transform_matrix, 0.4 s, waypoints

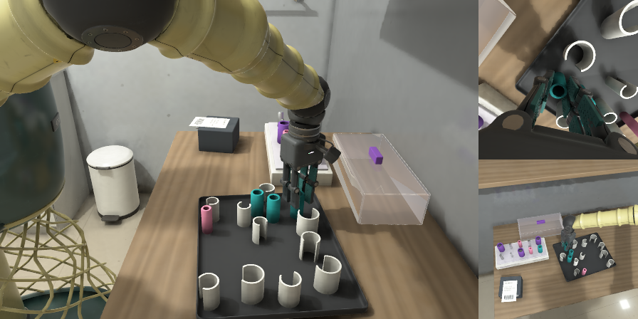R 740 -217 64, 0 1 -100, -94 -35 0, 26. Base. Camera 488 -894 526, 15 87 -47, 99 -17 0
matrix: 0.347 -0.938 -0.003 0.740 -0.938 -0.347 0.006 -0.217 -0.006 0.001 -1.000 0.064; gripper: 0.026
base: 0.000 0.000 0.000

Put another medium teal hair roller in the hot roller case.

matrix: 0.347 -0.938 -0.003 0.741 -0.938 -0.347 0.005 -0.216 -0.006 0.001 -1.000 0.100; gripper: 0.017
